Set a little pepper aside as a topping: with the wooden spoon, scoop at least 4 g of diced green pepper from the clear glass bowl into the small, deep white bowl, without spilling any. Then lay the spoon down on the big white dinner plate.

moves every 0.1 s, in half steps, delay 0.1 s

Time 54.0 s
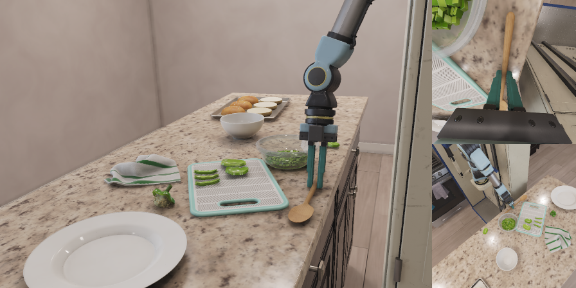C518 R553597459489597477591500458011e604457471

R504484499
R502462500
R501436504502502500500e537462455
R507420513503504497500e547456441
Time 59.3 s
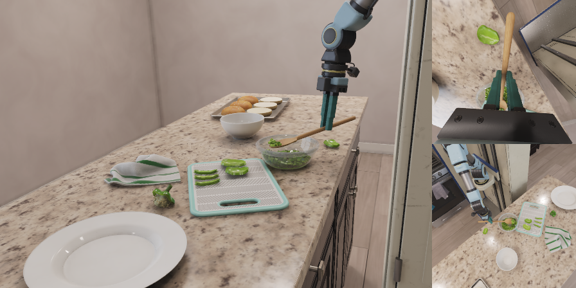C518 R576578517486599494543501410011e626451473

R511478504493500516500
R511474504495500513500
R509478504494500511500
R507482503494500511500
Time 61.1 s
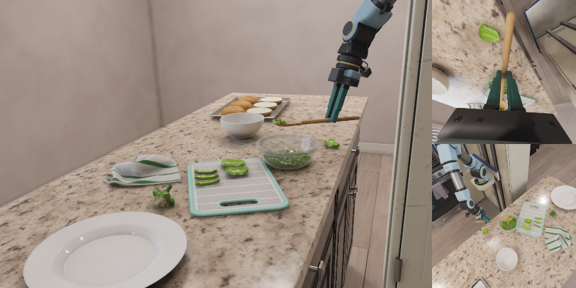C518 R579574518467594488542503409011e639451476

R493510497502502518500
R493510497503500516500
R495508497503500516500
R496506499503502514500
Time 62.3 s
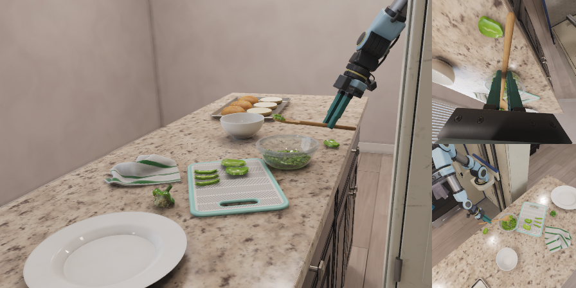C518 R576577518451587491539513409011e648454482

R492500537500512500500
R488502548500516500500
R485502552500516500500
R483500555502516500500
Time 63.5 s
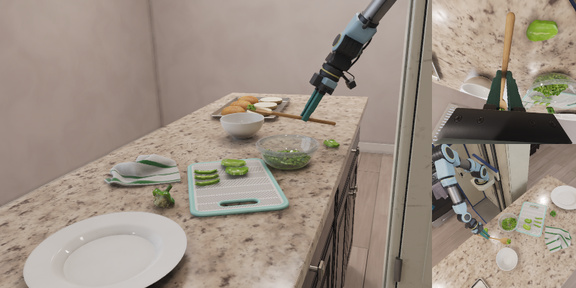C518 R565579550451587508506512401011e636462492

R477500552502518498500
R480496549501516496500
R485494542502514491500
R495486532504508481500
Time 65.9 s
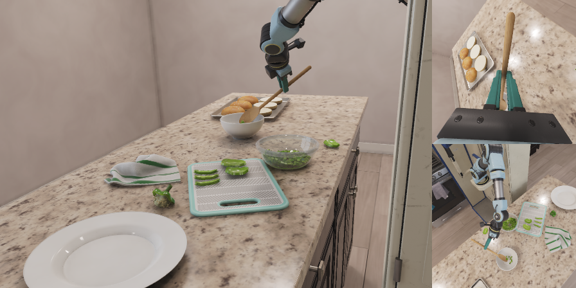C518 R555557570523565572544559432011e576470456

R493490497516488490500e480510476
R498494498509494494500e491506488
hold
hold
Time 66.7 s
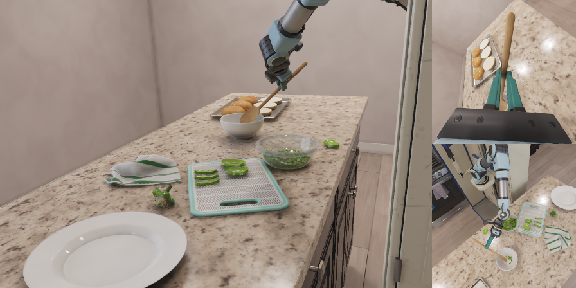C518 R553555570521554581554563444011e572472450

R511458494474524504500e555472556
R508458490472526502500e539486547
R509458486472526502500
R514462479472526502500
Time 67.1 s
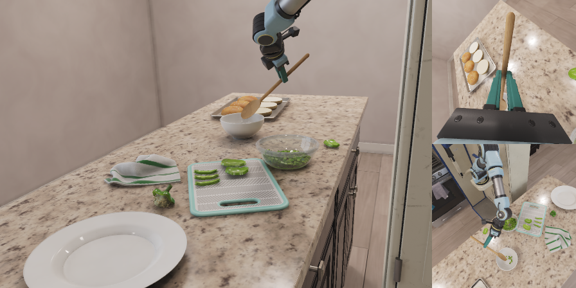C518 R554548569533567567543553427011e582467461

R524470458472524504500
R532478440476524501500
R540488422480520500500
R544498409482518500500
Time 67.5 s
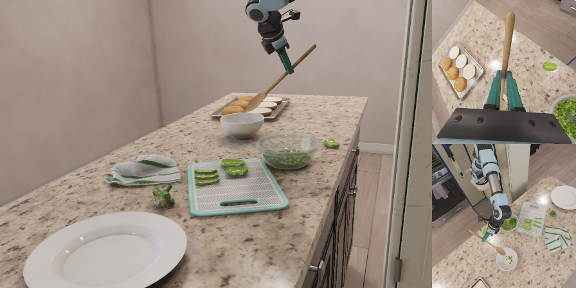C518 R559541560542578546527537411011e587465465

R546502402484518499500
R546504402483518498500
R548502402483516498500
R548502402484516499500
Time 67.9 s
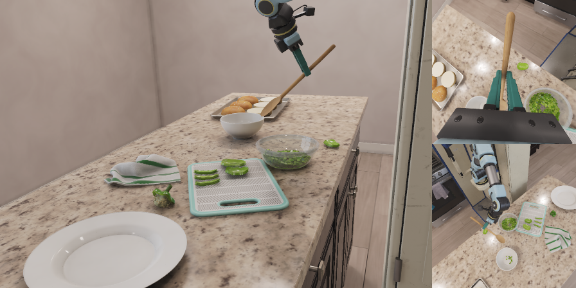C518 R569542540547583530516525405011e594457458

R546502402484518499500
R549502403482518500500
R549502403482516500500
R547504404483516498500
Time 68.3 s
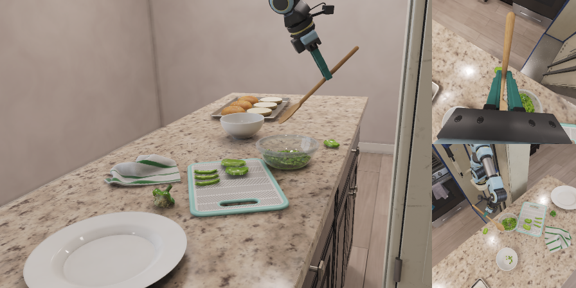C518 R579543520550586514504513401011e603450451

R537514414485516495500
R526526429488514492500
R507538458492508490500
R490544482495504487500
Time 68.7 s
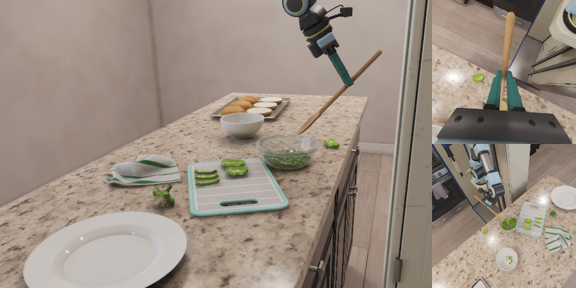C518 R586546501553585499494502400011e608447447

R481546496497502488500
R480540500
R482536502500500502500
R484534501502500508500
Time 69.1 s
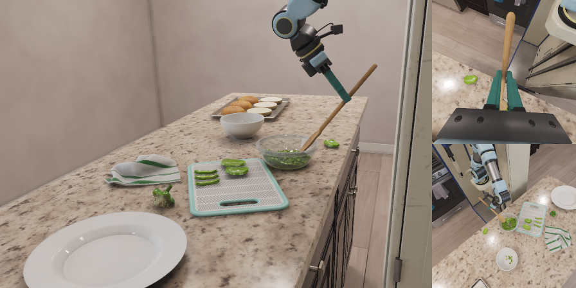C518 R583555499559581496492500400011e598452451

R490536502502500518500
R496538501501500524500
R498534500503500524500
R494528501503500522500
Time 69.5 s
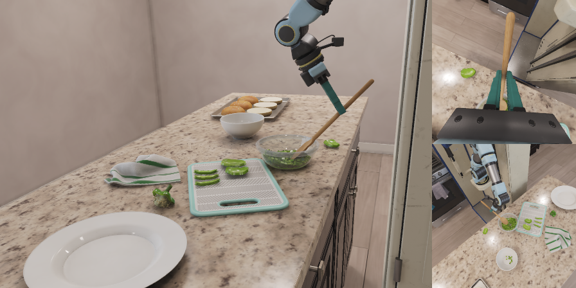C518 R581564499550587496492500400011e599452452

R492526500502500520500
R490524500502500518500
R488522501502500518500
R488522501502500518500
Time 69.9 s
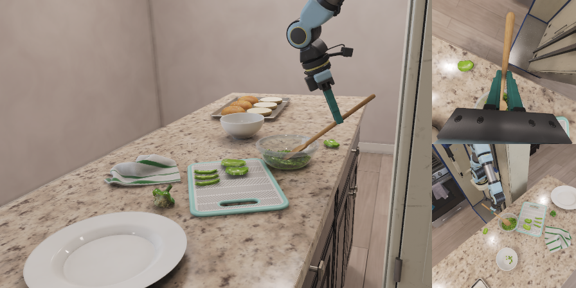C518 R579570500536593498492501400011e602451452

R488520501502500518500
R488516501502500518500
R488514503502500520500
R492512502503500522500
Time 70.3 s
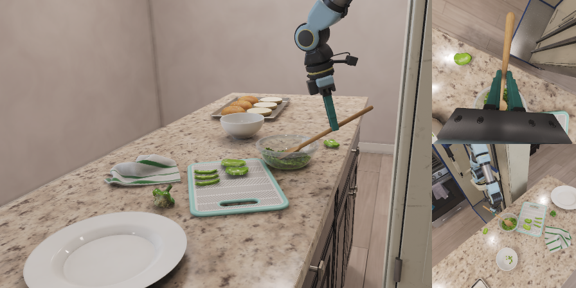C518 R576574500524597499492501400011e605450453

R498510500501500524500
R504508499501500524500
R508506498503500524500
R512504497503500524500
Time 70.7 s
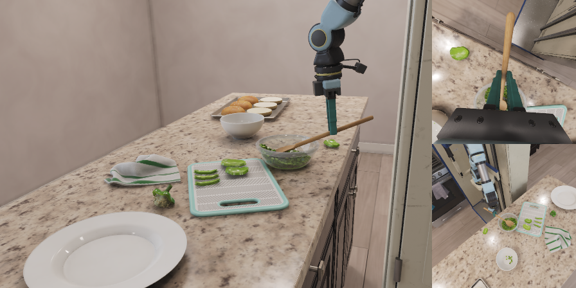C518 R575577500507600500492501400011e610448454

R516506497502500526500
R518506498502500528500
R518498498502500526500
R516488499503500522500
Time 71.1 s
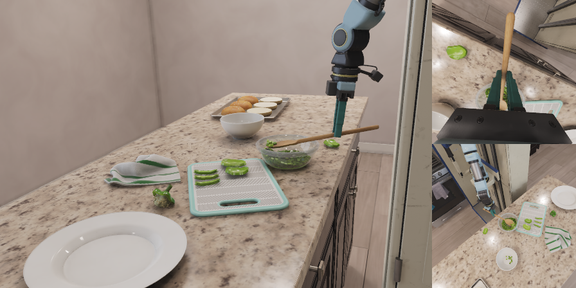C518 R578579500488599502492501400011e620445454

R514480499502500518500
R514476497499500515500
R510476498499500515500
R508480498501500512500
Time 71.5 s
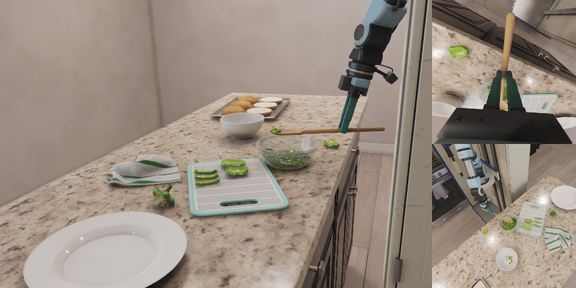C518 R581575499474597503491501400011e628443452

hold
R502496500500500502500
hold
hold
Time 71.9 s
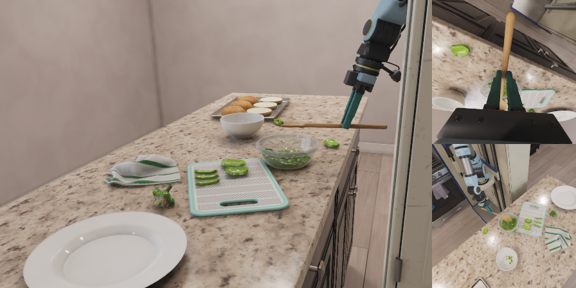C518 R582573499469595503491501400011e632442450

hold
hold
R498506498502500510500
R494512499506500517500
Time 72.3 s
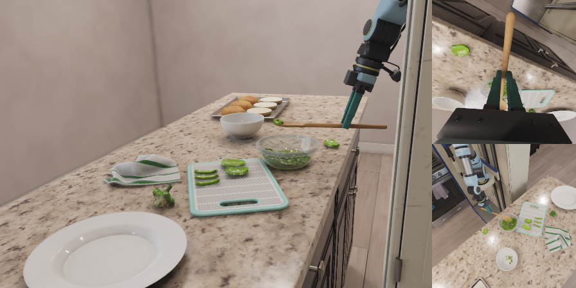C518 R582573499469595503491501400011e632442450

R491516506506504519500
R488516511506506519500
R484510522505510513500e495508526
R481504533503516505500
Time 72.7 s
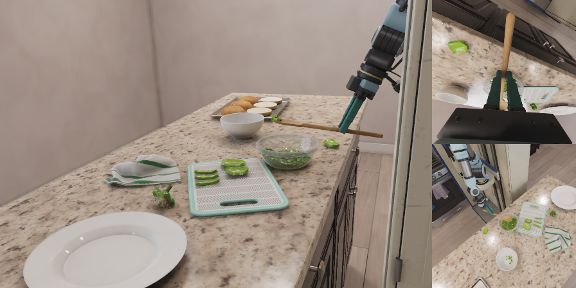C518 R580576500457590508489503401011e633443455

R472502541502520502500
R469500548502524500500
R465500548500526500500
R464500549500526500500
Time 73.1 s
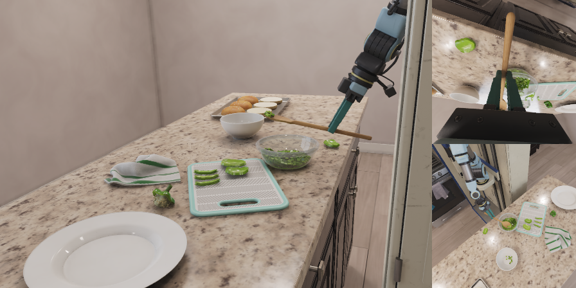C518 R575577509457589515475505403011e630445460

R464502551502524500500
R462500553502524500500
R458500552502526500500
R456500552502526500500
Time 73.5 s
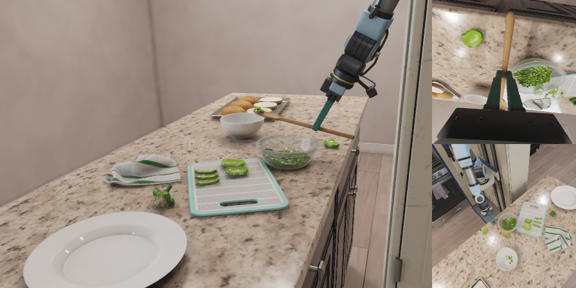C518 R567578520461589523457505410011e623448464

R455502555502526500500
R455502555502524500500
R455500555502524500500
R458500550500524498500
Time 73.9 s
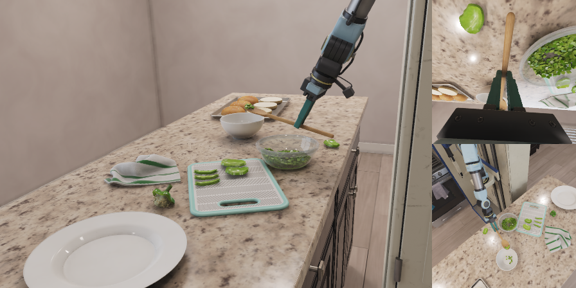C518 R557579532466589531441506420011e608452464

R466494542496520491500
R480484529494514483500
R493474514490506473500
R503468503485502468500e442534470
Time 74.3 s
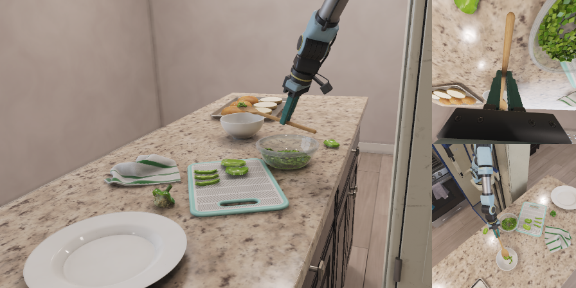C518 R549578540477592532431508428011e589460457

R506468501485502467500e461528492
R506468501484500465500e476524511
R502468502484498465500e483526526
R500468502484498465500e483530534
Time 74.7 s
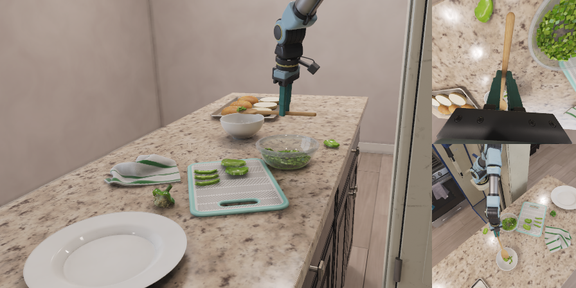C518 R550571541501598522433517428011e579466454

R497470507487496466500e474538530
R496474509490494465500e464546522
R498478511499490466500e466544513
R501480512505484466500e477532507
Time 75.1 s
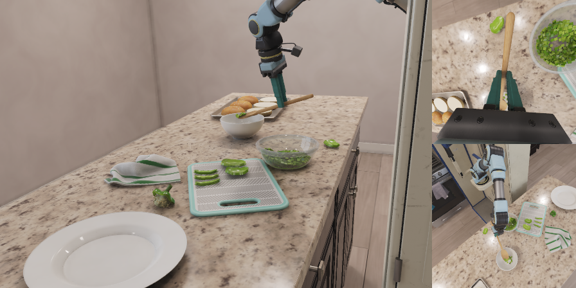C518 R549565542527596513441527424011e574474460

R501482512507482468500e480524502
R501484512510482469500e482520500
R500484510510480469500e483520498
R498484511510480469500e487518499
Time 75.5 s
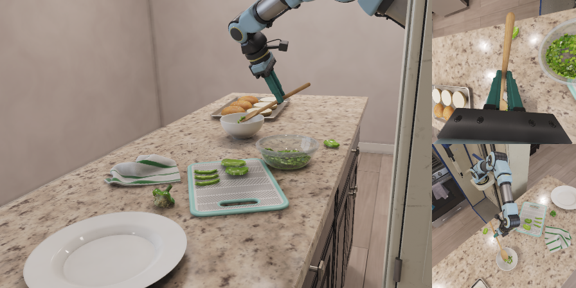C518 R549561545547586522459543420011e569480461

R496484509512480469500e488516503
R496484509512480469500e485518497
R493486508510480469500e483522498
R491486508510482469500e488518501
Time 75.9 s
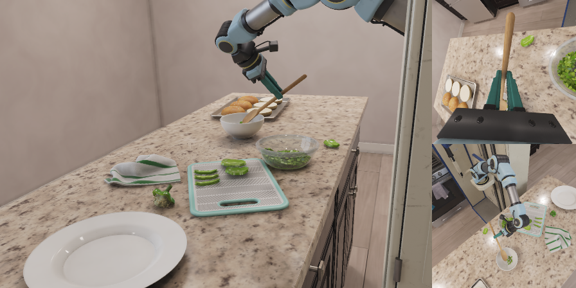C518 R548558547561571536483556419011e566484461

R493488508509484474500e491514504
R495490503508488480500e491512498
R498494500504492489500e492508493
hold
